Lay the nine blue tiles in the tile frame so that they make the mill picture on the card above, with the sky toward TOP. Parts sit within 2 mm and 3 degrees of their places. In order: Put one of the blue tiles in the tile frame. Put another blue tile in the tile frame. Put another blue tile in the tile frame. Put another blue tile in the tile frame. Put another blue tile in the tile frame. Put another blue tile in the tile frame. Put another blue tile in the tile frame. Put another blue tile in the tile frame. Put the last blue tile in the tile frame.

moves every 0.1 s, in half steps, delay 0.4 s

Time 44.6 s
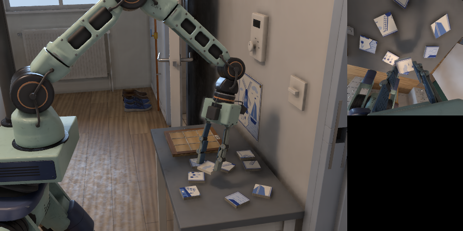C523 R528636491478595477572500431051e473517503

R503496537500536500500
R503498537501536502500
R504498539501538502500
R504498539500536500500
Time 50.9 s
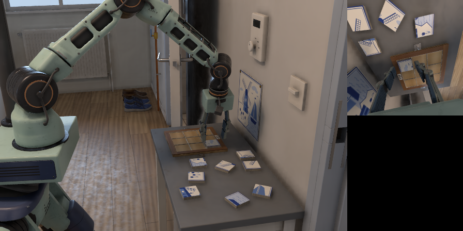C523 R538641546499597524403505477064e468523522

R513494402480488492500
R513498402480490492500
R515498401483490494500
R513502402481490494500
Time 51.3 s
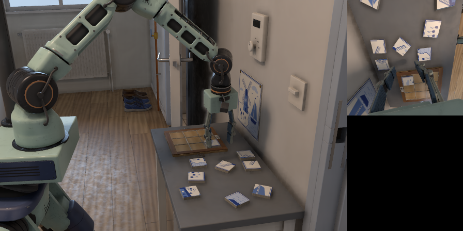C523 R540636525504599511405507469064e465517520

R512506400481490494500
R511512402481490494500
R513514402481490494500
R510520411481490494500
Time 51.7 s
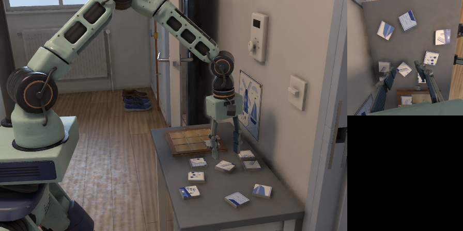C523 R543636503509600498408507461064e465515516

R510526422481490494500
R507530442479490495500
R505526462481492494500
R502516482488494496500
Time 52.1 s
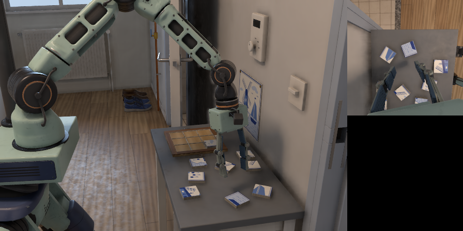C523 R545638481513598484412505453064e468516513

R501504496496498499500
hold
hold
R496514495
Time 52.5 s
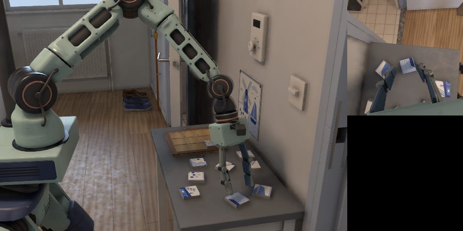C523 R546644470518594472416501446064e471521514

R494528489
R495528493
R497522499
hold
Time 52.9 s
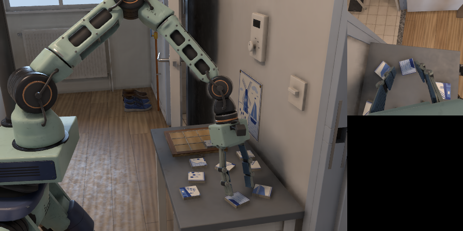C523 R546644470518594472416500446064e471522515

R500504500
hold
R500500500500500500482
hold
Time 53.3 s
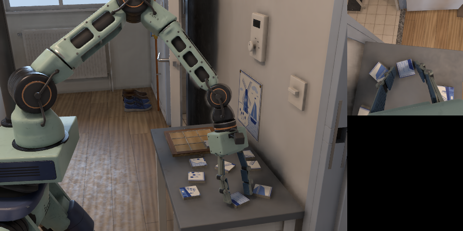C523 R545650469518594471416500446064e474524515

hold
hold
hold
hold
R500492500500500500490
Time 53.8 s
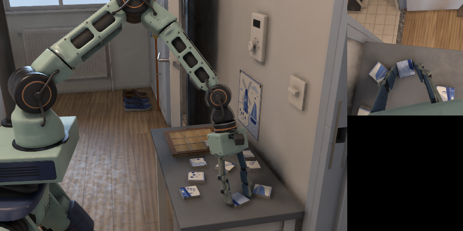C523 R545650469518594472416500446052e474524515

R500476500
R499468504500492500500
R496472512500476500500
R491476522500466500500
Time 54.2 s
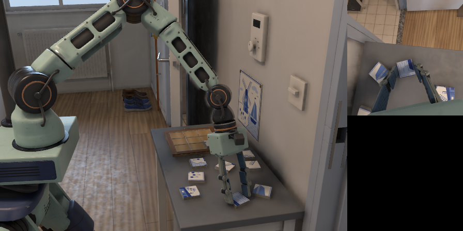C523 R545650469518594471416500446051e474524515

R485476529500462500500
R483478536500462500500
R482482538503462501500
R482486538503462501500
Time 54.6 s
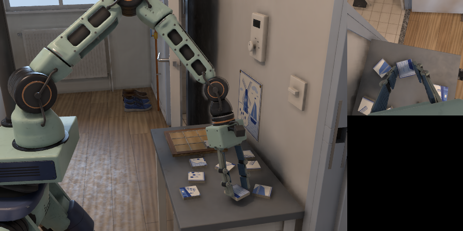C523 R545644470522594474423500436051e471519513

R482488538500464500500
R481488541500464500500
R481488541500462500500
R482490538503462501500
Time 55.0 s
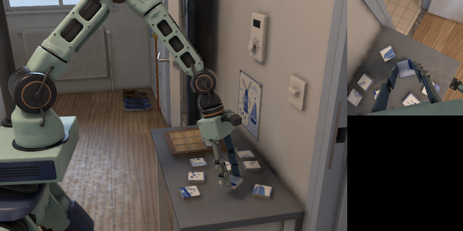C523 R541640478528594481445500417051e464510508

R481492541503462501500
R481494541500462500500
R481494541500464500500
R479494542503462501500
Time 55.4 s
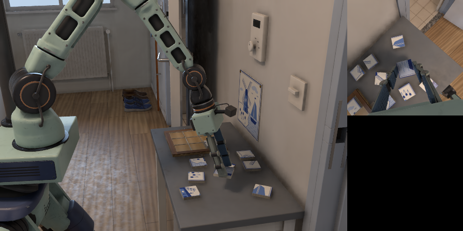C523 R537637487533594490471500404051e459504503

R481494541503462501500
R481494541502462499500
R479496542502464499500
R479496542502462499500
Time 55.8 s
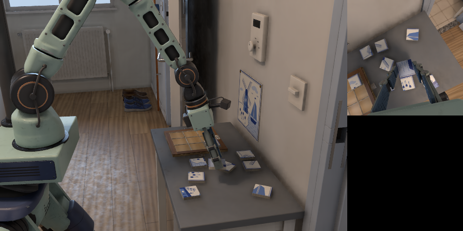C523 R533636497534594499499500400051e457501497

R481498541501462502500
R479498542501462502500
R480498544502462499500
R479498542502462499500
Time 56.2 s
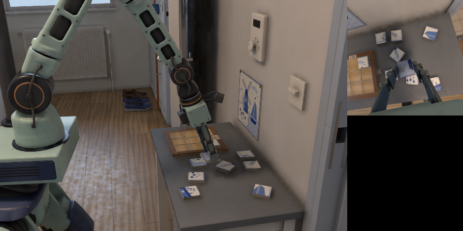C523 R529635506533594509527500404051e455499490

R481500541503462501500
R481500541503464501500
R479500542502462499500
R479500542500462500500
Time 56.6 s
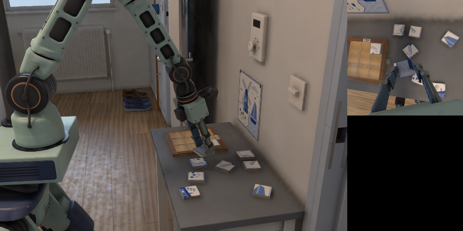C523 R524635515529594518554500416051e456498484

R479502542500462500500
R481504541502462499500
R481504541503462501500
R480506539503464501500
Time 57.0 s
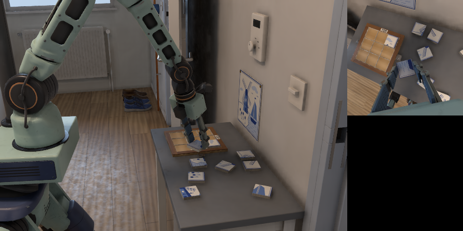C523 R520635524522594526576500435051e458500479

R480506539502464499500
R478508540500462500500
R478510540500462500500
R480514539502462499500e526522507
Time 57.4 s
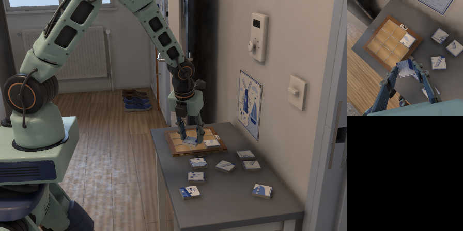C523 R516636534513594531591501459051e462503476

R481516537502462499500e527524509
R484518531502462499500e531530504
R489518521502464499500e529532498
R493516511502472499500e524528496
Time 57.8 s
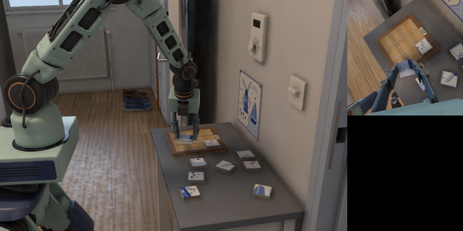C523 R512638542504594533599500487051e467507476

R498514505e516518498
R500510500500498500500e509508501
Re503502503
hold
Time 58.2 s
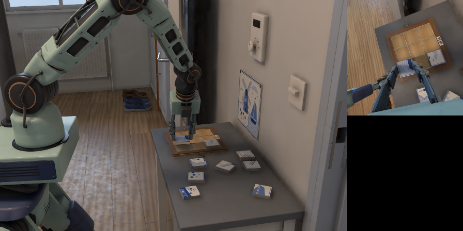C523 R509642548495594534599500515051e474513477

R500500500
hold
R502504499499500498500
R504512501499498496500
R505518502499498496500
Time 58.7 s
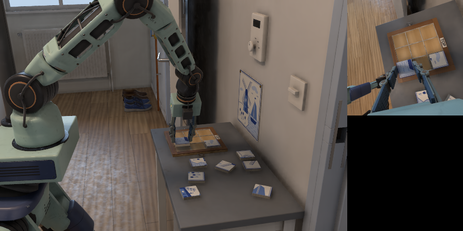C523 R509644549494594534598500518051e476515477

R505520502
R502518499
R500514500
R500508500
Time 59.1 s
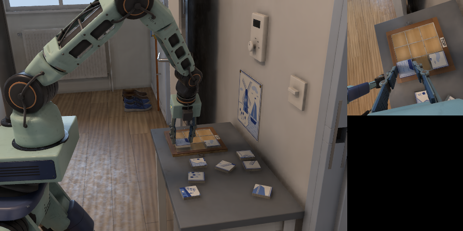C523 R509646549495594533598499519051e476516478

R500506500
R501508502500500500513
hold
hold
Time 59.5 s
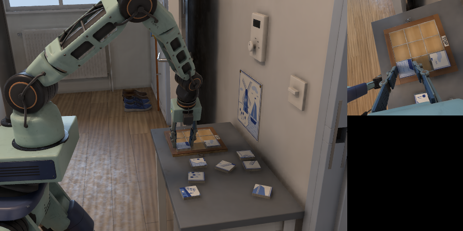C523 R509649549496594533598498519051e478518479

R497502499
R497492499
R497480499
R509466490500504500500
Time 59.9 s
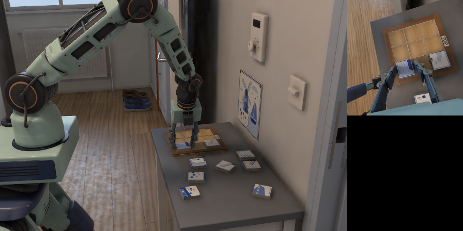C523 R510650549496594533598498519064e478518479

R526460471500512500500
R543460450500516500500
R556466433500516500500
R564474423501516502500
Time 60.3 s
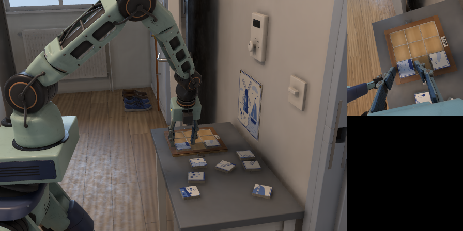C523 R509647549496594533598498518064e477517479

R570480417501516502500
R570488417500516500500
R570492417500516500500
R568494418500516500500
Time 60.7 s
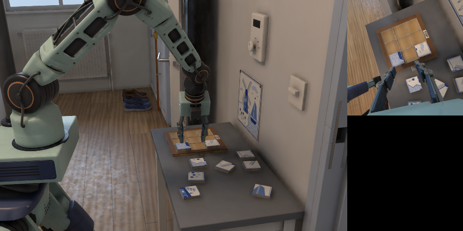C523 R519639536500594533600498507064e473513471

R568496418502516499500
R568500418502516499500
R570504413500518500500
R568508418500518500500
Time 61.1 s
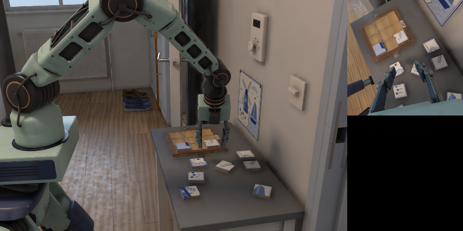C523 R534636517503594534600499494064e473515461

R569510420502516499500
R568516418502516499500
R561524427502516499500
R551528441502518499500
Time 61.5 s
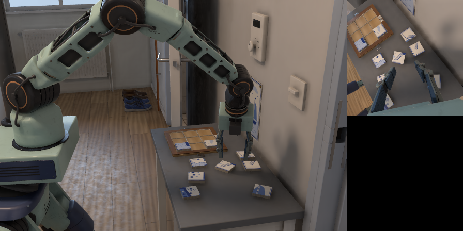C523 R549636498507594534598499482064e475520453

R534530458502518499500
R520524473500514500500
hold
hold
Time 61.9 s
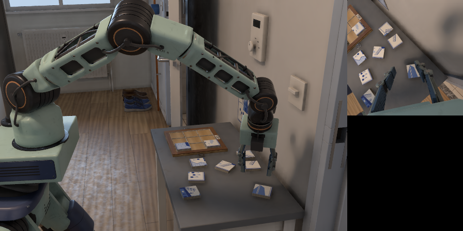C523 R562640481511593535595500470064e479530447

R500500500499500498500
hold
R500500500
R498510501
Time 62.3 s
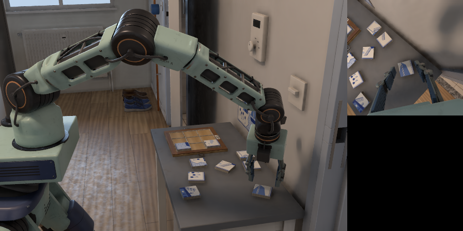C523 R566644477513593534593501463064e481535445

R498528501
R498538501
R500532500
R500518500
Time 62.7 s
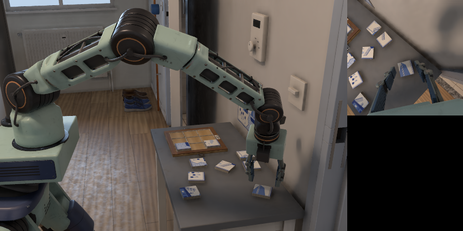C523 R566644476514593534593500463064e481535445

hold
hold
R500500500500500500482
hold
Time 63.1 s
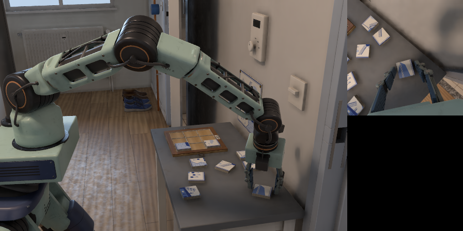C523 R566651477514593534593500463064e483539444

hold
hold
hold
hold
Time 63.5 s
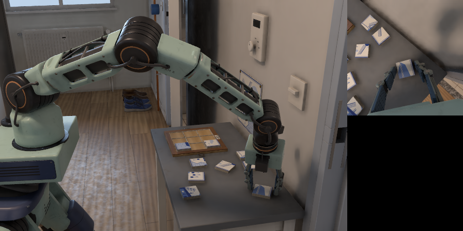C523 R566651477514593534593500463060e483539444

R500496500500500500490
R500484500500500500490
R499470503500502500490
R489462517500512500500
R476458539500522500500
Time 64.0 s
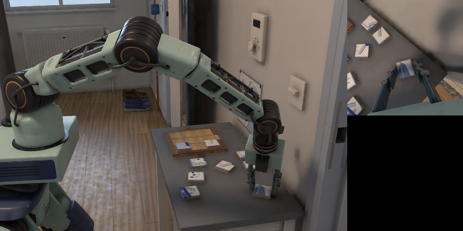C523 R566651477514593534593500463051e483539444

R463462561498528501500
R453468575499530503500
R449476582499528503500
R448480585499528503500
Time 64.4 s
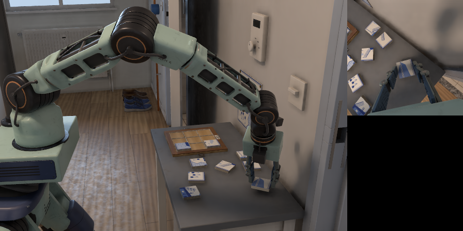C523 R564645479516593533590500457051e481534445

R447484583499528503500
R447488583499528503500
R446492586501528502500
R446496586498528501500
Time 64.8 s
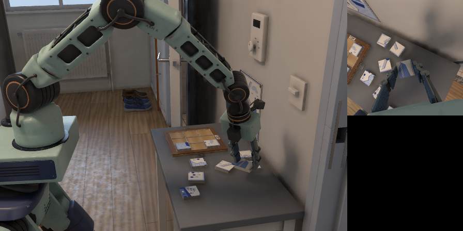C523 R554638496523593529578500438051e475518457

R446500584498530501500
R447500583498530501500
R449504581498528501500
R448508585498528501500
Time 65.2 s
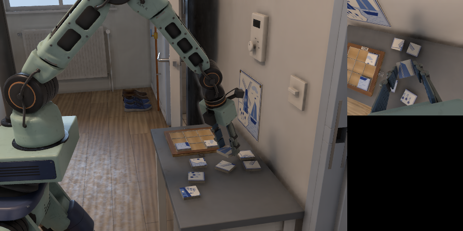C523 R543636515528593523563501422051e469508474

R449516581498528501500
R451522575498530501500
R463528561497530499500
R473530544499528498500
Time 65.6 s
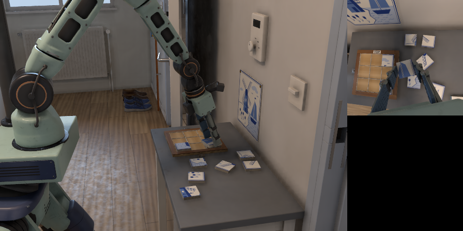C523 R532636534533593516544500410051e460503498

R485526523500516500500
R494518507
R500508500
hold
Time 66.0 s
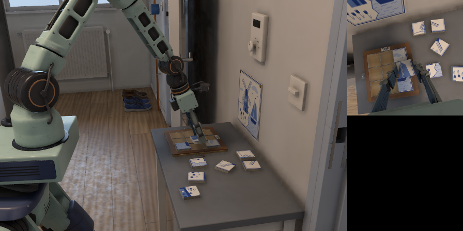C523 R523641549535593508523500403051e449506521

hold
hold
R501504504501500496500
R505508507
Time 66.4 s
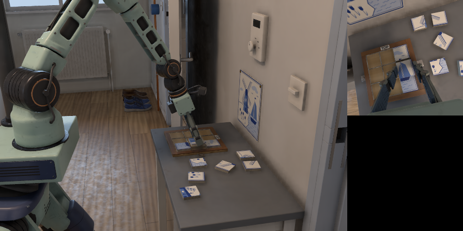C523 R522644551536593507518500402051e448509528

R504514505501498496500
R503516501
R499514498500500500500
R500510500
R500508500
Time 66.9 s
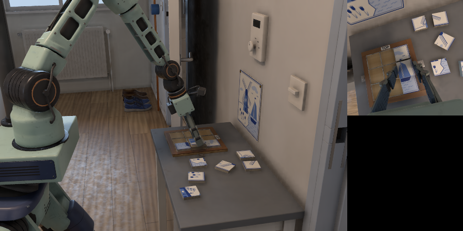C523 R522645552537593507518500402051e448510529

R500506500500500500513
hold
hold
hold
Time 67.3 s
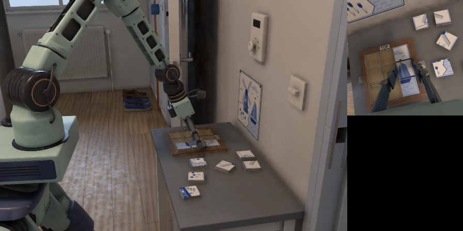C523 R523648552538592507519500402051e449512530

R499500498
R499488498
R503472497
R519462487501502504500
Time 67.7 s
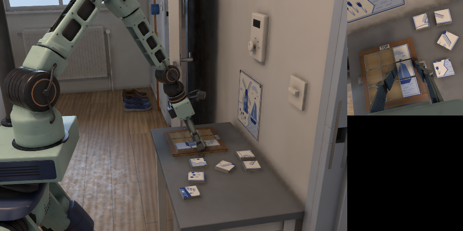C523 R523649552538592507519500402063e449512530

R538462469499504509500
R561466452500506511500
R576476440500506511500
R584484433500506511500
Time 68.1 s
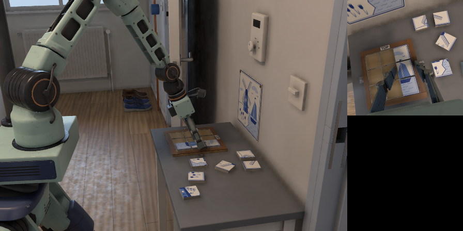C523 R523646552538592507519500402064e448510529

R585492430500506511500
R583500431500506511500
R582508434500506511500
R579516437499506509500
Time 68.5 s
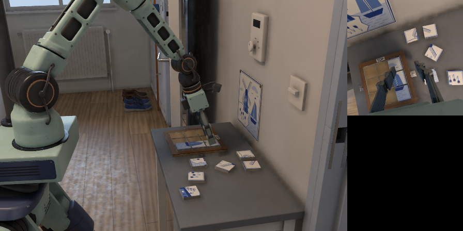C523 R535639542532595505515500401064e456509519

R570522442499506509500
R553528457499506509500
R532528471499504509500
R515518488
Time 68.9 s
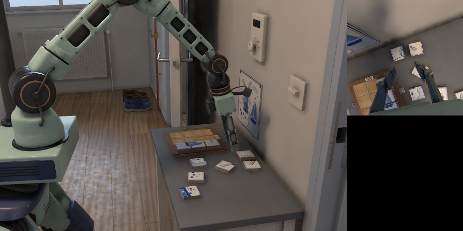C523 R553638526523597503510501401064e470516509

hold
hold
hold
R501512497
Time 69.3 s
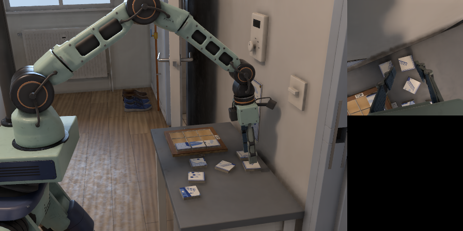C523 R564644516515599501506500400064e480527505

R503526497
R504528499
R502522499
R500510500
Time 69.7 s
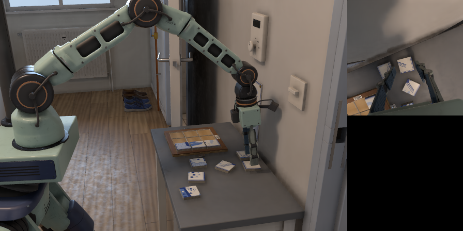C523 R565645516516599501506500400064e481528505

hold
hold
R500500500500500500482
hold
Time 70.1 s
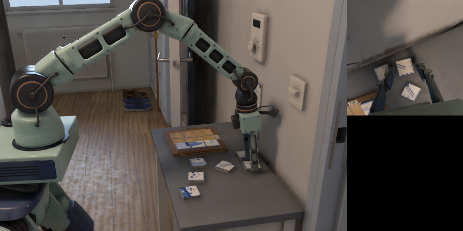C523 R565650515516599501506500400064e483531505

hold
hold
R500498500500500500490
R500484500500500500490
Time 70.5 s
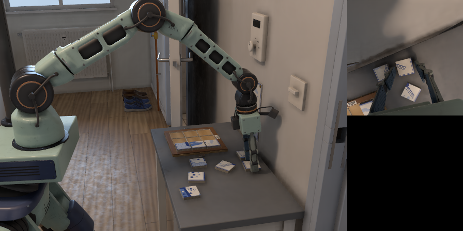C523 R565650515516599501506500400062e483531505

R500472500500498500490
R495472504500484500500
R488480507500470500500
R483482513500464500500
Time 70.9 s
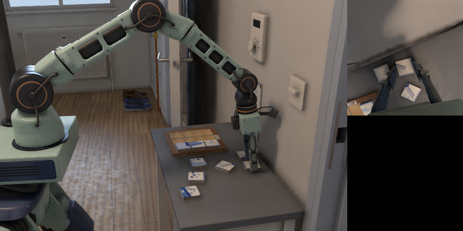C523 R565650515516599501506500400051e483531505

R481480518500464500500
R478484521500462500500
R480486522502462499500
R480488522501464502500
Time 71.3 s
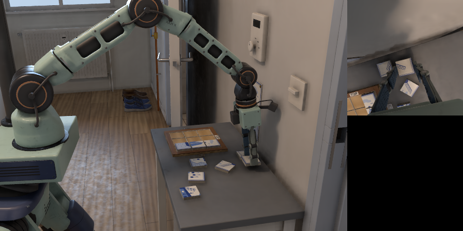C523 R564645516515599503518500402051e481527503

R482486526501464502500e492492496
R482490526500464500500
R482490526502462499500
R482490526502464499500
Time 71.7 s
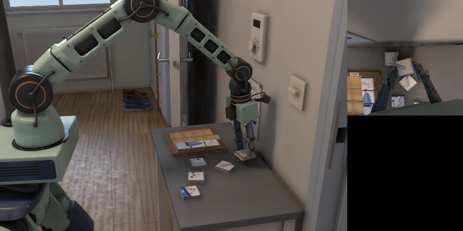C523 R560642520515599507545500411051e479523500

R484492525500464500500
R482494528500464500500
R482494528501464502500
R482492528503462501500
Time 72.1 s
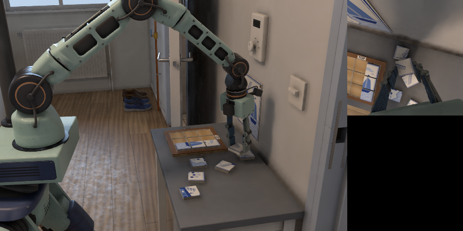C523 R556639526512599511568500427051e478521498

R484494527502462499500
R482496528502464499500
R483496530500464500500
R485496529500462500500
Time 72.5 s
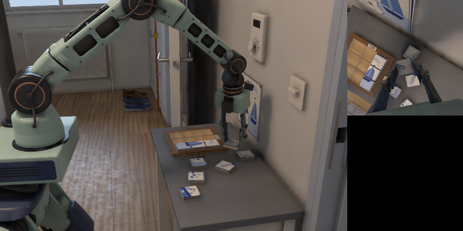C523 R552638532508599513586500448051e478521497

R484496527500464500500
R484496527502464499500
R483496530502464499500
R484498527500464500500
